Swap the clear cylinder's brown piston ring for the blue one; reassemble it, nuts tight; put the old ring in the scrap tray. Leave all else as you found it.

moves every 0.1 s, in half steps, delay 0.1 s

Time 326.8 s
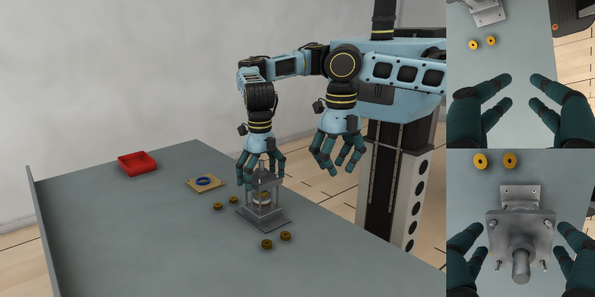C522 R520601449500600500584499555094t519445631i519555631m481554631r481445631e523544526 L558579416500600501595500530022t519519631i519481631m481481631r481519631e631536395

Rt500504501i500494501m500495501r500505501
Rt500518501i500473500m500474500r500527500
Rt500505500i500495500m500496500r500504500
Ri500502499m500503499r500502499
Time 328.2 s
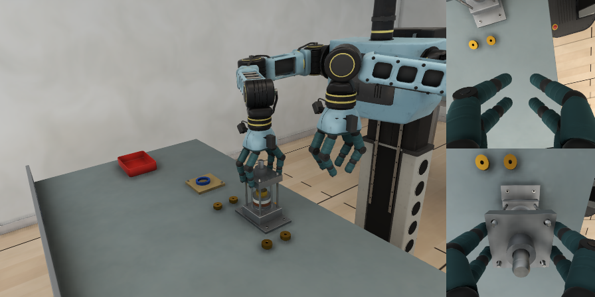C522 R520598449500600500584500554074t519455631i519545631m481545632r481455632e523543526 L558579416500600501595500530022t519519631i519481631m481481631r481519631e631536395

R501460503m500474497
R501460503
R501460503
R503462504
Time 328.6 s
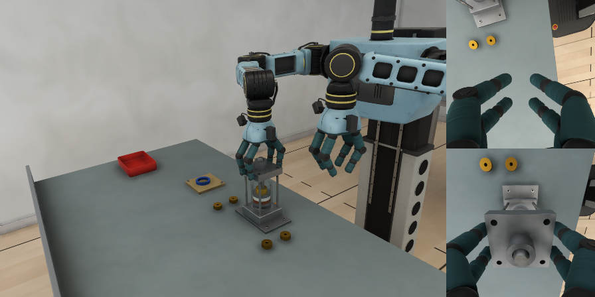C522 R520593449500600500584500554074t519455631i519545632m481545632r481455632e523540526 L558579416500600501595500530022t519519631i519481631m481481631r481519631e631536395

R503464504
R503464504
R501464503
R501464503
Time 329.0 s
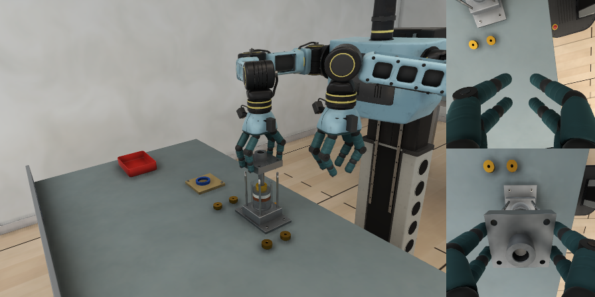C522 R520587449500600500584500554074t519455631i519545632m481545632r481455632e523538526 L558579416500600501595500530022t519519631i519481631m481481631r481519631e631536395

R501460503
R503456504
R503446504
R503438504
